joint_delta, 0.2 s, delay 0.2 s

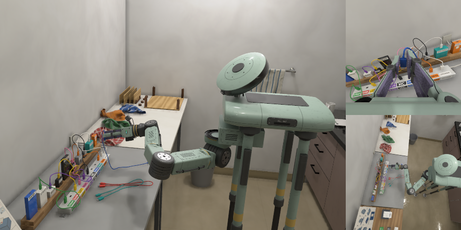R joints -55 97 79 133 -28 -80 115, 800 -75 1055, 97 -1 -25, -8 -95 -30, 16. Torso joints 618. Base. Camera 281 1556 1734, 10 -94 -31, -99 -12 4

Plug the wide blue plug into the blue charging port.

R498383648493726514391484 B500500500
